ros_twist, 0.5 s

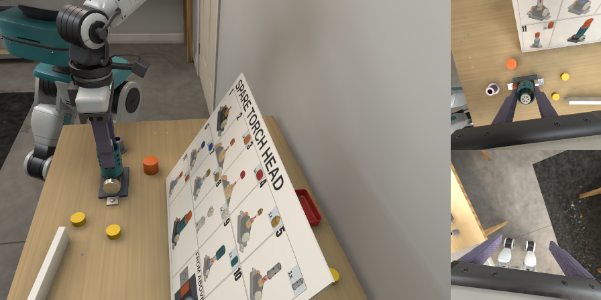R 439 -30 279, 0 0 -100, 0 -100 0, 128. L 438 458 89, 0 0 -100, 88 48 0, 45. Base. Camera 880 829 547, -75 -21 -63, -32 95 6

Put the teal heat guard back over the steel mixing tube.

right_twist: {linear: {x: 0.000, y: 0.000, z: 0.000}, angular: {x: 0.00, y: 0.00, z: 0.00}}
right_gripper: {position: 0.128}
left_twist: {linear: {x: 0.000, y: 0.000, z: -0.003}, angular: {x: 0.00, y: 0.00, z: 0.00}}
left_gripper: {position: 0.060}
cmd_vel: {linear: {x: 0.000, y: 0.000}, angular: {z: 0.000}}
